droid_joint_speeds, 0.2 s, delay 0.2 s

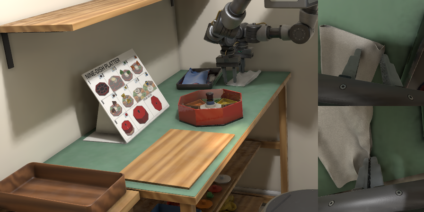R joints 14 0 -12 82 20 -92 66, 510 -223 24, 7 -2 -100, 96 26 6, 2. L joints 42 -13 -51 41 -65 -61 36, 473 -61 19, -1 -4 -100, 96 26 -2, 37. Torso joints 907. Base. Camera -870 1877 695, 65 -69 -31, -74 -66 -10

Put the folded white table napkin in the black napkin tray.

[0.00, 0.00, 0.00, 0.00, 0.00, 0.00, 0.00, 1.00, 0.00, -0.01, -0.02, -0.04, 0.06, 0.03, -0.05, 0.66, 0.000, 0.000, 0.000, 0.00]
